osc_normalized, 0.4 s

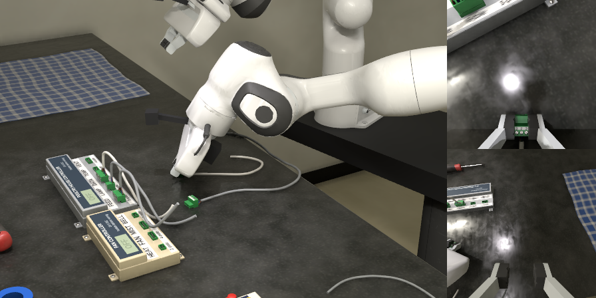R 622 -379 202, 66 -25 -71, -36 -93 0, 27. L 750 -190 21, 40 -36 -85, -67 -74 0, 14. Camera 1434 773 598, -58 -70 -42, -76 65 -2

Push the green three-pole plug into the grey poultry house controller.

[0.006, 0.139, 0.004, -0.077, -0.035, 0.098, 0.32, -0.026, 0.025, 0.123, -0.003, 0.014, 0.000, 1.00]
